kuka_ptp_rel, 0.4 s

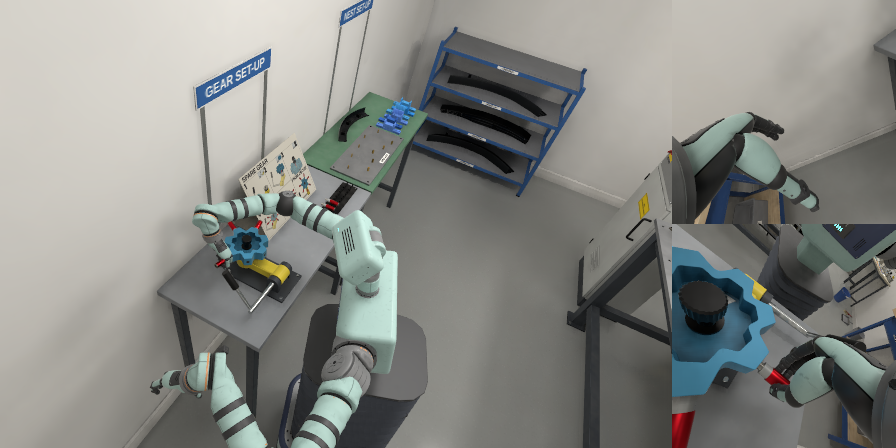R joints 86 47 -63 71 -118 128 33, 539 -180 130, 20 -17 -96, -80 54 -26, 13, tips 11 29 103, 18 54 105, 4 55 105. L joints 54 91 -22 119 108 -95 73, 478 335 244, 0 0 -100, -100 0 0, 81, tips 13 10 103, 18 -89 104, 3 -89 105. Torso joints 228. Base. Camera 199 737 1301, -2 -72 -69, -98 -12 15

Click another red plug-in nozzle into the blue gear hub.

R: PTP_REL {A1 -0.11, A2 0.29, A3 0.06, A4 0.36, A5 0.05, A6 -0.01, A7 0.06}
R: GRIP(0.0)
R: SET_thumb({thumb_x -0.1, thumb_y -4.8, thumb_z 2.8})
R: SET_index({index_x 0.1, index_y 3.0, index_z 1.4})
R: SET_middle({middle_x -0.6, middle_y 1.1, middle_z 0.1})
